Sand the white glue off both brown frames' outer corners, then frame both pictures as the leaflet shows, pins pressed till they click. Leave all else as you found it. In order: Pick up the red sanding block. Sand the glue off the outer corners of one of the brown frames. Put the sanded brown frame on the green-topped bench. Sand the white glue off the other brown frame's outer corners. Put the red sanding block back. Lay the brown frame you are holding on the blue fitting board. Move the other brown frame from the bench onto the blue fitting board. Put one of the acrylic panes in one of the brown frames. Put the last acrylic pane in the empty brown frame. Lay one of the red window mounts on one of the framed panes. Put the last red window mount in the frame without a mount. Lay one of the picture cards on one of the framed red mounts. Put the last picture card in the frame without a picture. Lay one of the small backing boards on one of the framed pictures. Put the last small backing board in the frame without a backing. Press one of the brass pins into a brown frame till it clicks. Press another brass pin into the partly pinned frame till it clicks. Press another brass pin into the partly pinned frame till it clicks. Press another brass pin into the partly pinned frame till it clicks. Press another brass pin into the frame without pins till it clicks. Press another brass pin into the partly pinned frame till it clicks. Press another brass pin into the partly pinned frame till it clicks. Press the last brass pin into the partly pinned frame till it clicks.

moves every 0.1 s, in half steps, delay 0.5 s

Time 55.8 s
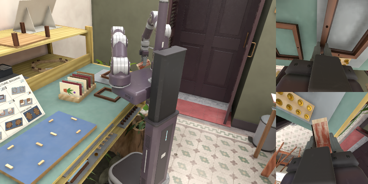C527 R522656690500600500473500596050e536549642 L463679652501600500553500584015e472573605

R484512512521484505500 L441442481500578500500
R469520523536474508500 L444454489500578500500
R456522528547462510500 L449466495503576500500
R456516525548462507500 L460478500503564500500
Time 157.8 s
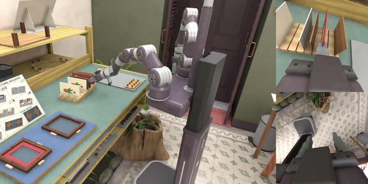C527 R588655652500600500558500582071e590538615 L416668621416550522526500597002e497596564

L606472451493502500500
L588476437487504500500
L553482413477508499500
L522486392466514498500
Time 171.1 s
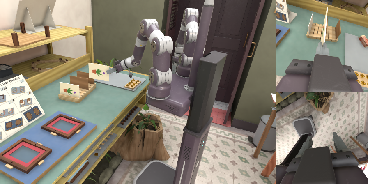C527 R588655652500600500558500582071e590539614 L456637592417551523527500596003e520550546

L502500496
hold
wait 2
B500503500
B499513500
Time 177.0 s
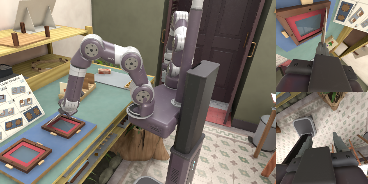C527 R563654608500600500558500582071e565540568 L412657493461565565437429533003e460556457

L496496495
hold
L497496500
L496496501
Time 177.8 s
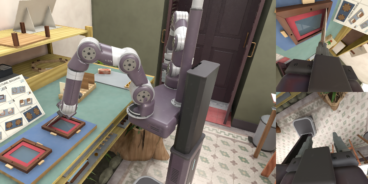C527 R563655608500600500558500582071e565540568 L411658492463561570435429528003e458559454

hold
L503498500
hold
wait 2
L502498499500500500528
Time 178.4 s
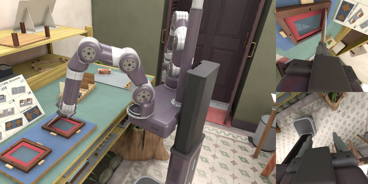C527 R563655608500600500558500582071e565540568 L410658492463561570435429528003e458559455

hold
hold
hold
L506508498
L517522492
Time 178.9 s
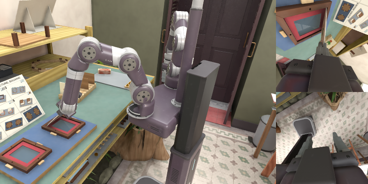C527 R563655608500600500558500582071e565540568 L410657492463562570435429528003e458559455

L524536489
L528548487
L523552488
L518552491
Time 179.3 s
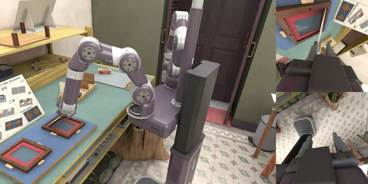C527 R563655608500600500558500582071e565540568 L410657492463562570435429528031e458559455

L517544492500500500500
L518530491
L521516492
L521506492
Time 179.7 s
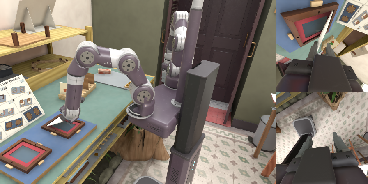C527 R563655608500600500558500582071e565540568 L415665490463561570435429528031e456564452

L521500492
L523498491
L528490487
L538476484
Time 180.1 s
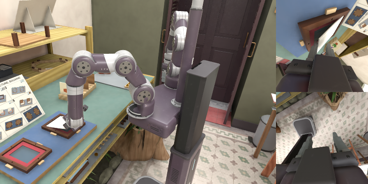C527 R563654608500600500558500582071e565540568 L418675488463561570435429528031e453572450

L541462482
L540452483
L527460490
L512480496
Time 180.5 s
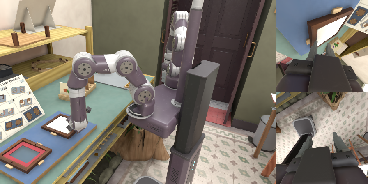C527 R563655608500600500558500582071e565540568 L423676486463561570435429528031e454573447

hold
hold
hold
hold
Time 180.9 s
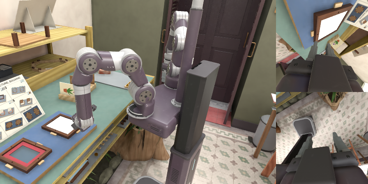C527 R563654608500600500558500582071e565540568 L431669482463561570435429528031e460565444

L500498513494502509488
L497498530488506521500
L495500554479512535500
L492500573471516549500
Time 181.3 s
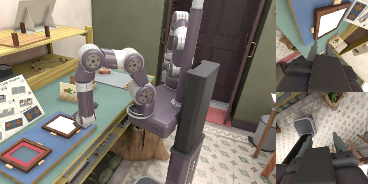C527 R563654608500600500558500582071e565540568 L432666482463561570435429528031e461563444

L490498584467520557500
Re500498500 L490498590464522559500e531516599
L489498593462524560500
L489498600461524561500
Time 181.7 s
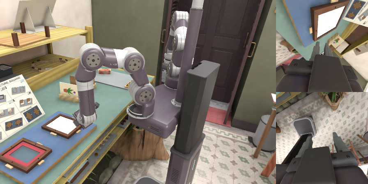C527 R563654608500600501558499582071e565540568 L432666485460561568441426532019e462563447

L487496607459522558500
L488496611459518555500
L487496617457512552500
L487498617455506543500
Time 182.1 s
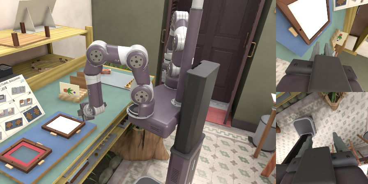C527 R563654608500600501558499582071e565540568 L429666503445558561478420556019e466565467

L487500620453500535500
L490500617453494525500
L491502616455490513500
L492504613462490506500
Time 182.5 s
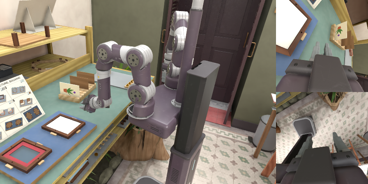C527 R563654608500600501558499582071e565540568 L426666526431548554520441578019e474571489

L487506600473492500500
L480508580483496498500
L477508549
L478506524
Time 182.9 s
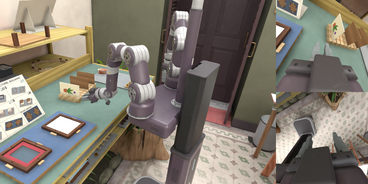C527 R563655608500600501558499582071e565540568 L423666552419544538532478592019e482576511

L486502508
hold
hold
L487502502500502500500
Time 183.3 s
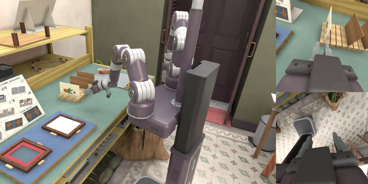C527 R564655608500600500558500582071e565540568 L420668574416550523526499597019e485583525

L472506506
L459510508
L453512510
L459510508
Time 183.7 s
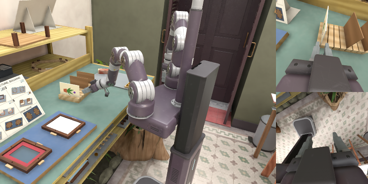C527 R563655608500600500558500582071e565540568 L417669577416550523526500597019e483586526

L472506506
L487502502
hold
hold
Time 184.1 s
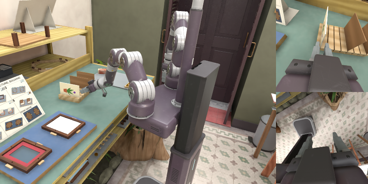C527 R564655608500600500558500582071e565540568 L411671579417550523527500596019e480589527

hold
L500498497500500500481
hold
hold
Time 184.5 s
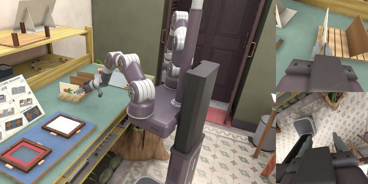C527 R563655608500600500558500582071e565540568 L404673581417550523527500596019e476593527

hold
hold
hold
L500492497
L500486497
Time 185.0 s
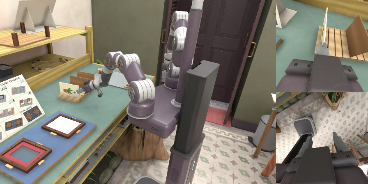C527 R563655608500600500558500582071e565540568 L404672581417550523527500596003e476593527

L503478498
L506470495
L524464489
L550460483
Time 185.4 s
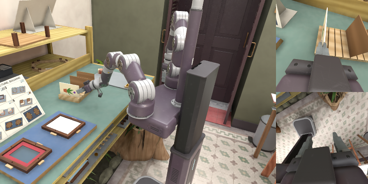C527 R563655608500600500558500582071e565540568 L404672580416550523527500596003e476593527

L581462475
L603464468
L617468463
L617470460
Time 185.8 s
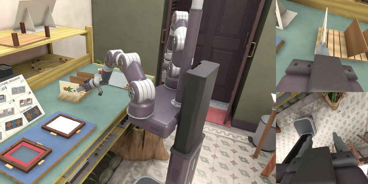C527 R563655608500600500558500582071e565540568 L405668580417550523527500596003e477589526

L601472452503498498500
L578474440507494492500
L533480421515490486500
L493484403522488479500
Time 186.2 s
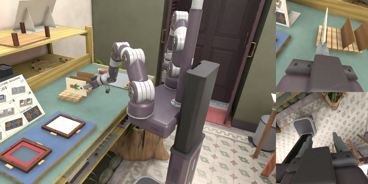C527 R564655608500600500558500582071e565540568 L421660576417550524528500596003e487577524

L462488389528486474500
L449490384530484473500
L445490379531484472500
L446488381530484473500e472470401
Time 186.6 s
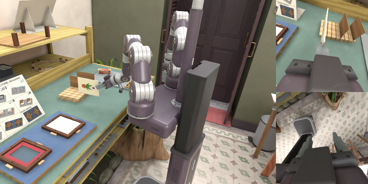C527 R564655608500600500558500582071e565540568 L443654566418551524526496596003e499566519

L445488382530484473500e467470412
Re499502496 L444490385528484474500e458470427
Re500506493 L444490385528484474500e453474433
L445492386529484476500
